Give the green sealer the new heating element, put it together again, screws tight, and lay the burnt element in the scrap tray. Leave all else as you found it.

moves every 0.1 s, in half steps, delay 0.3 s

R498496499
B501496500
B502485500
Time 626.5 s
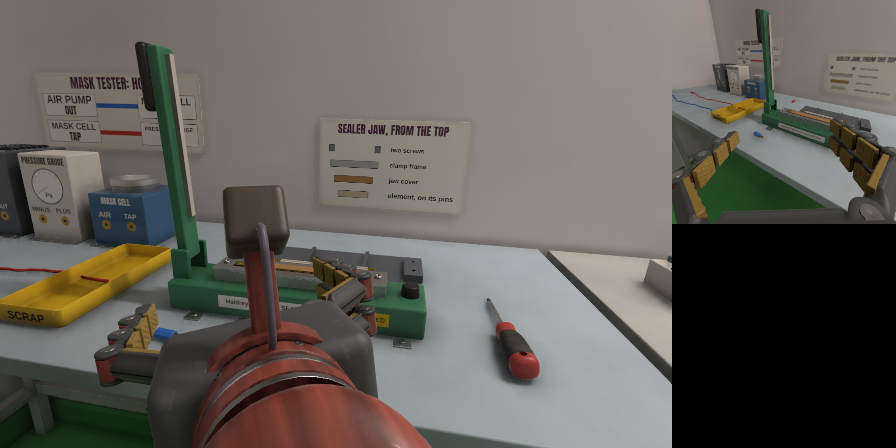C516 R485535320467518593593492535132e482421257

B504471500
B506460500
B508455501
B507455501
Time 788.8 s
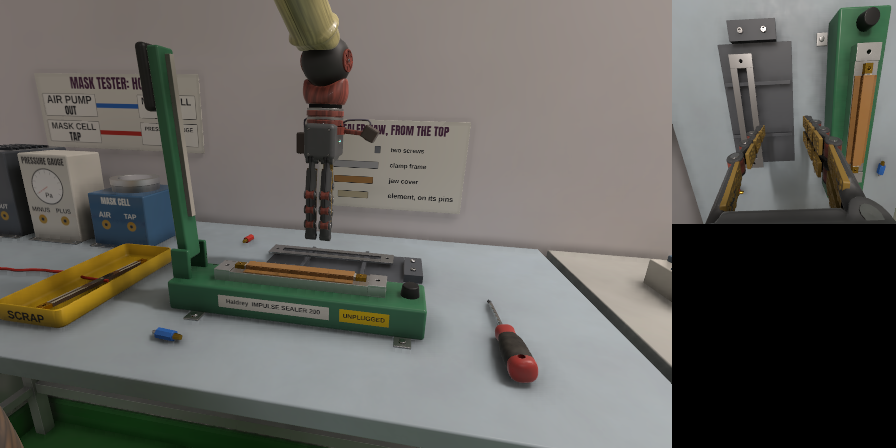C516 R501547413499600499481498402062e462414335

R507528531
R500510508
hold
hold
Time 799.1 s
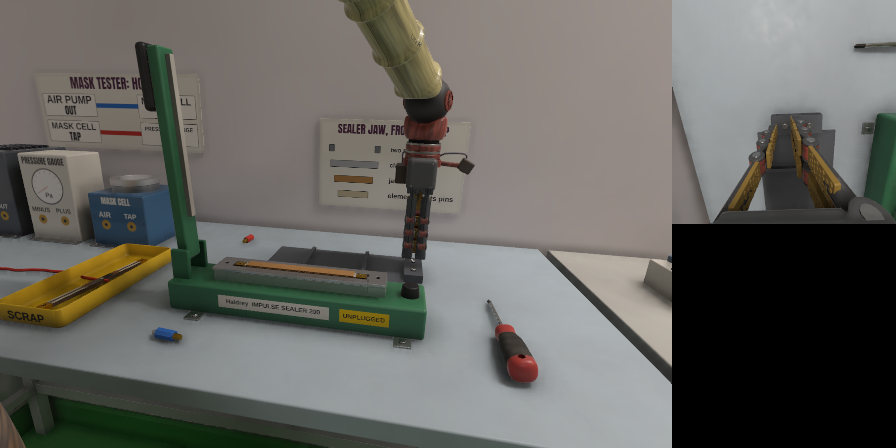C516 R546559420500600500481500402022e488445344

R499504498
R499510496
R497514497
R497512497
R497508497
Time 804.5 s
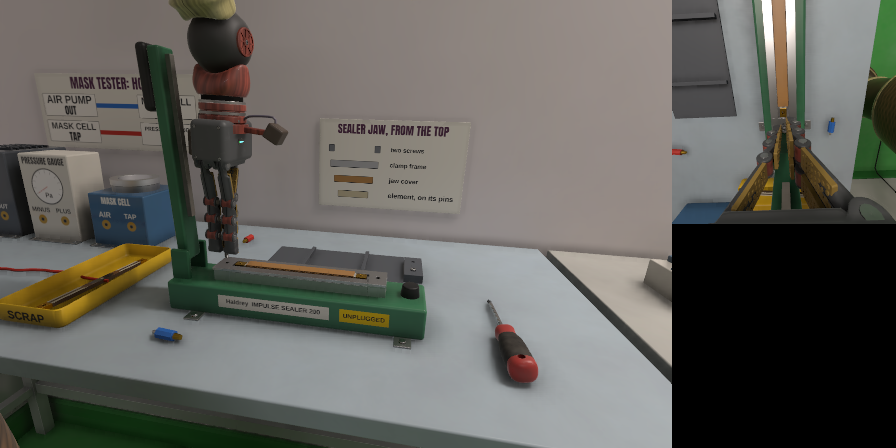C516 R464545382496600500482500402007e444397316

hold
hold
R501498498
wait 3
R498502499
R498504499
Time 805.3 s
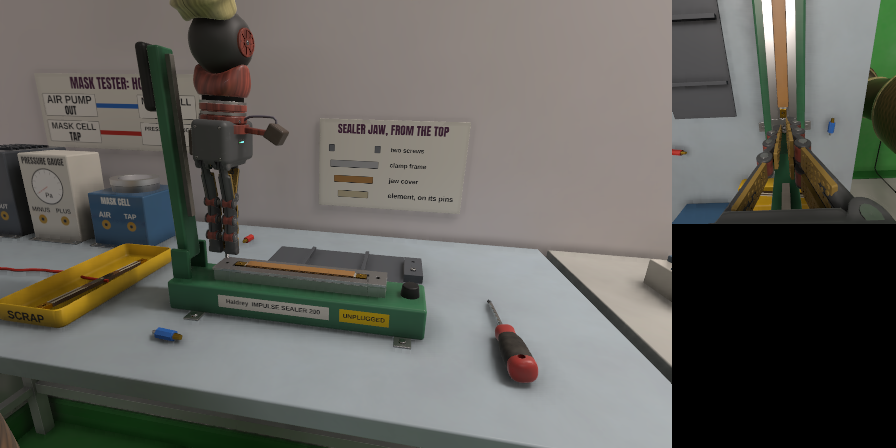C516 R464545382496600500482500402007e444397316

R498506499
R499502498
R499504498
R499504498
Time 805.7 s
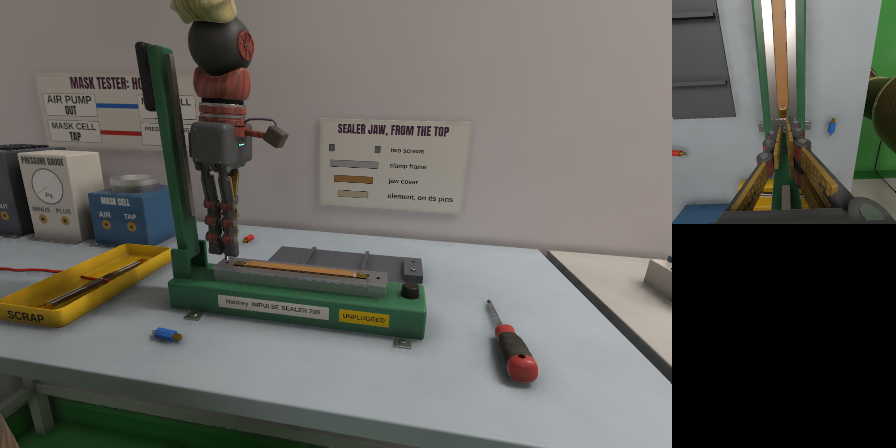C516 R464546382496600500482500402007e444397317

R499504498
R499502498
R499502498
R499504496
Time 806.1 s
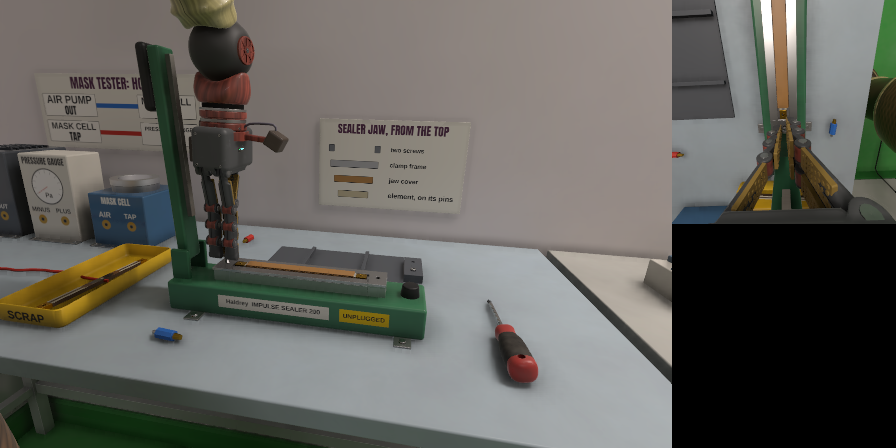C516 R464547382496600500482500402007e444398318

hold
hold
hold
R499498496500500500512
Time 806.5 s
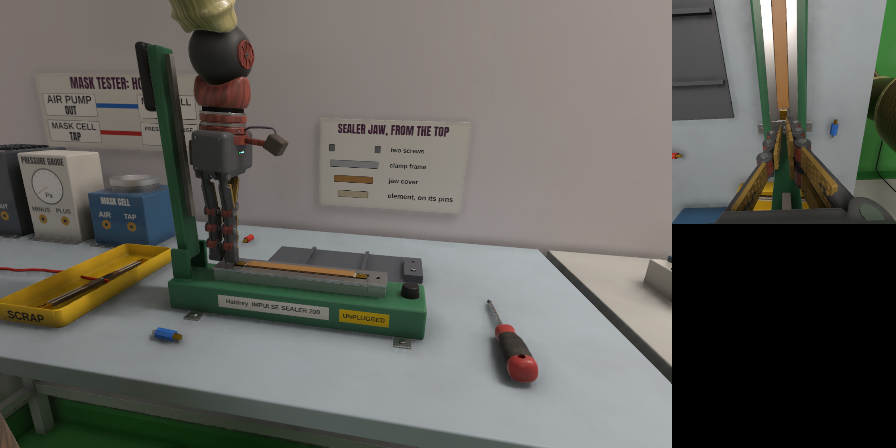C516 R464548382496600501482500402007e445398318

hold
hold
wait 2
R500496500
Re504488520
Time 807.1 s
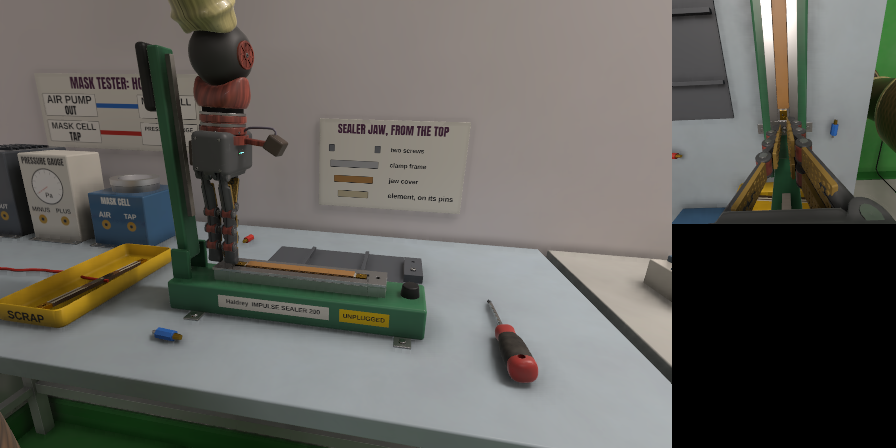C516 R464548382496600500482500402012e445398318

hold
hold
hold
hold
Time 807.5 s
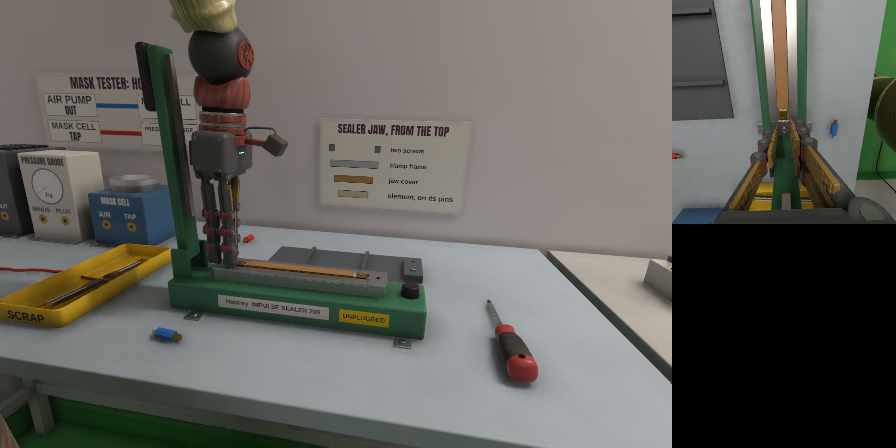C516 R464548382496600500482500402019e445398319

R499490496
R504482499502500499503
R520472504511500495500
R540466509522500491500
R568464517530500487500
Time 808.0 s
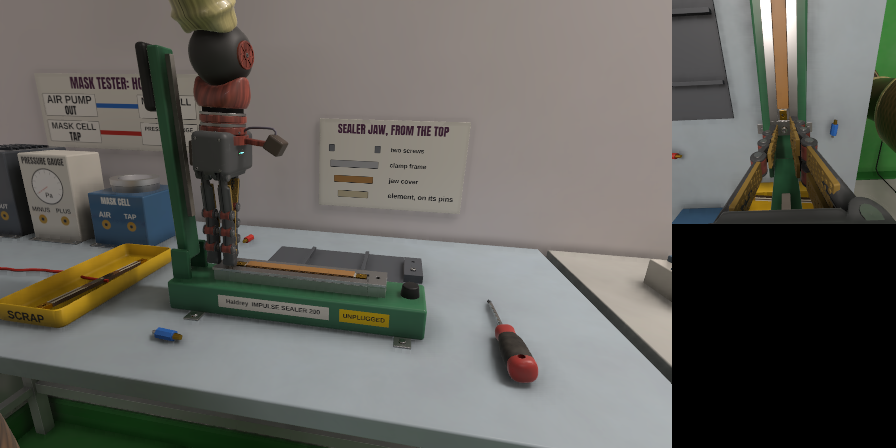C516 R464548382496600500482500402019e445397319

R593464524535500483500
R612468531534500481500
R618474532530502481500
R621482535521502481500
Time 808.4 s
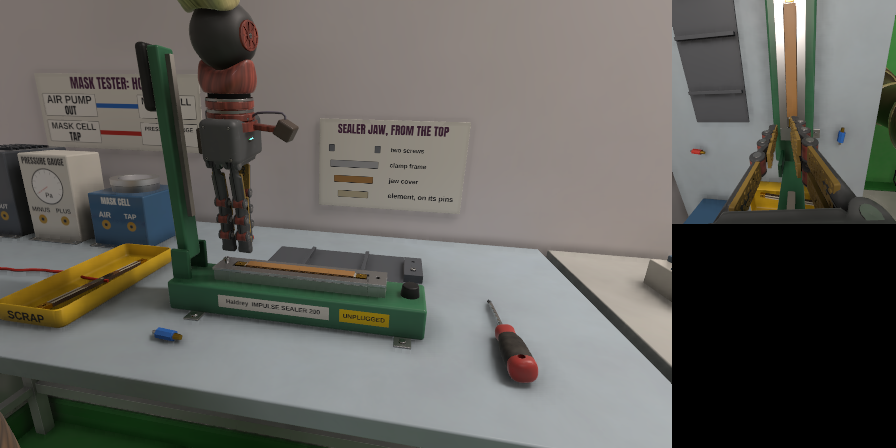C516 R472542384502599513482514403022e445394312

R622488537515502481500
R622498537508502485500
R620510537503502489500
R616526538493502496500
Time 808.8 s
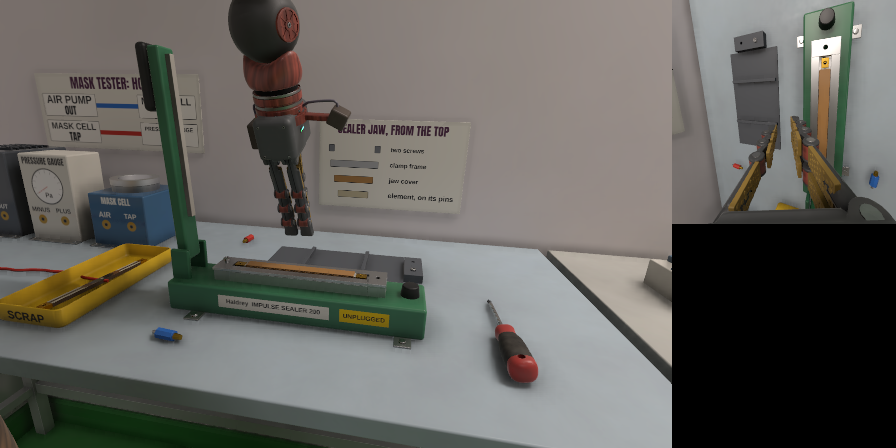C516 R495538391513593533485535408022e451394308

R610538540486502502500
R601550537476502509500
R588558534471502515500
R572560531466500519500
